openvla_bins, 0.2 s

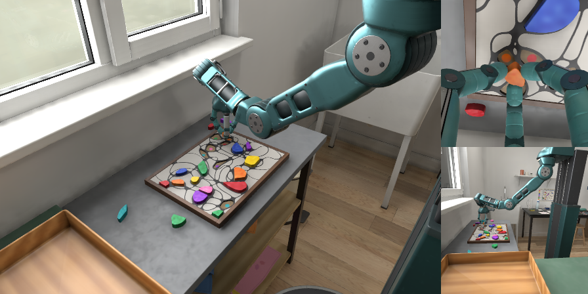R 19 -54 1131, 1 82 58, -85 31 -43, 17, tips 0 -18 152, 15 8 152, -14 8 152. Base. Camera 1447, -1 -81 -58

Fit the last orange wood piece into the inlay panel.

135 132 135 128 137 136 4 128 128 128 128 128 128 128 128 128 128 128 128
